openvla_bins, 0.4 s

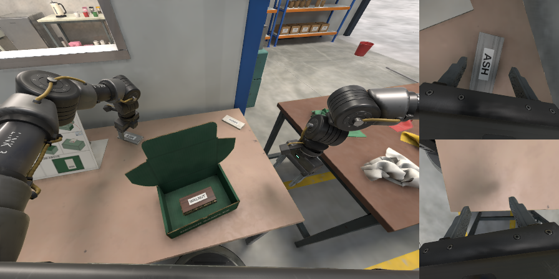R 273 124 546, -19 72 67, -39 -68 62, 72. L -424 -44 784, -38 50 78, 37 -69 62, 80. Base. Head 1 48. Camera 608, 0 -67 -74

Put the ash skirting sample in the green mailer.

128 128 128 128 128 128 167 127 147 146 128 128 128 186 128 128 128 128 128
